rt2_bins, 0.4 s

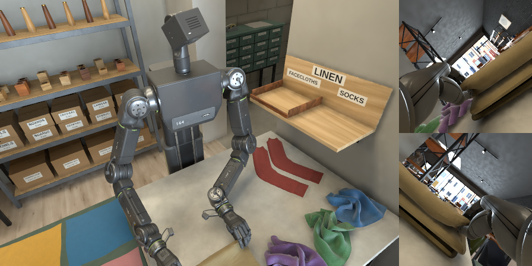R 550 -252 59, 71 22 -67, 65 17 74, 10, tips 13 29 104, 17 52 105, 4 52 105, -10 51 102, -23 51 92. L 530 -18 58, 74 4 -67, -67 -4 -74, 6, tips 15 -34 103, 18 -52 105, 3 -53 105, -10 -48 102, -23 -50 92. Base. Camera 923 -289 907, -76 29 -58, 41 91 -8

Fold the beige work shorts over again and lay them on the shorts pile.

0 126 129 131 129 127 128 173 128 124 128 128 132 128 128 132 129 128 132 128 127 134 128 126 128 130 130 128 129 176 127 136 129 128 123 129 127 124 129 128 124 128 128 124 128 128 128 128
